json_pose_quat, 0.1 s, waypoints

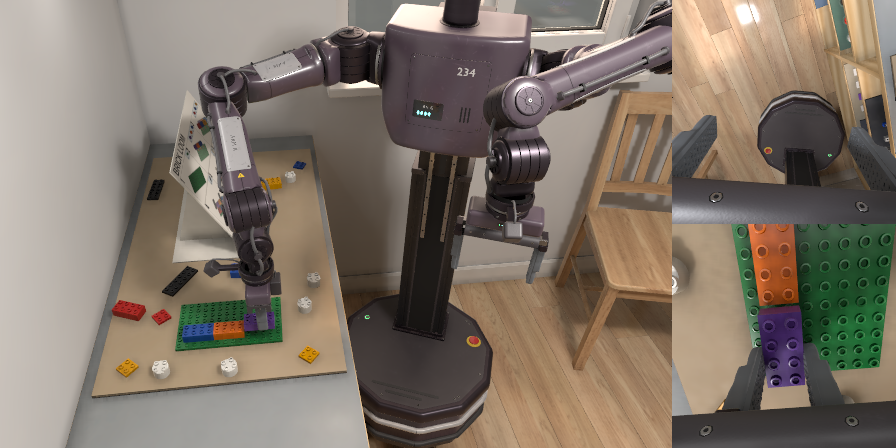R 513 -287 856, 0 1 -100, -92 -40 0, 31. L 509 142 1114, 0 0 -100, 0 -100 0, 110. Base. Camera 1220 86 1730, -75 -23 -62, -29 96 0
{"right": {"position": [0.513, -0.287, 0.856], "rotation": [0.003, -0.835, 0.550, 0.003], "gripper": 0.031}, "left": {"position": [0.509, 0.142, 1.114], "rotation": [0.000, -1.000, 0.000, 0.001], "gripper": 0.110}, "base": [0.000, 0.000, 0.000]}

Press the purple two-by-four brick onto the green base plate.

{"right": {"position": [0.514, -0.288, 0.841], "gripper": 0.000}}
